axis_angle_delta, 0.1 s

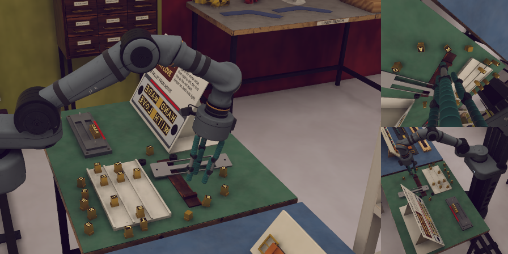R 602 -135 62, -21 8 -97, -32 -95 0, 36. Base. Camera 80 -1230 853, 37 81 -47, 91 -40 2

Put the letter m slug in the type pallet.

position: 1.7 -4.2 -1.0; rotation: -0.25 0.54 -0.80 1.9
base: 0.0 0.0 0.0
